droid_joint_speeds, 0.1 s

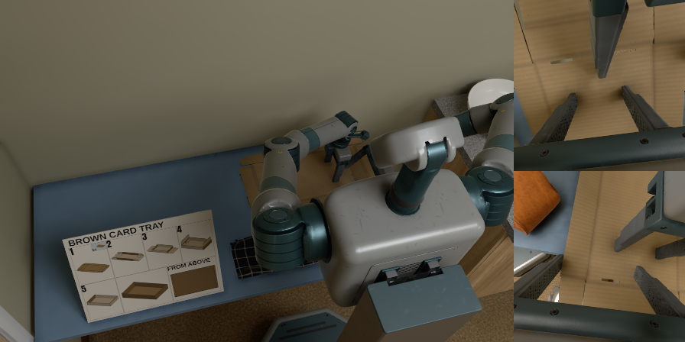R joints 72 47 -123 99 -102 20 -38, 512 -205 26, 11 47 -88, 99 1 13, 128. L joints 59 -12 -94 47 65 -72 -26, 591 -151 15, 0 0 -100, -100 -1 0, 80. Torso joints 889. Base. Camera -386 438 1550, 55 -17 -82, -24 -97 4

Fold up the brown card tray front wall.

[0.00, 0.00, 0.00, 0.00, 0.00, 0.00, 0.00, 0.00, 0.00, 0.00, 0.00, 0.00, 0.00, 0.00, 0.00, 0.37, 0.000, 0.000, 0.000, 0.00]
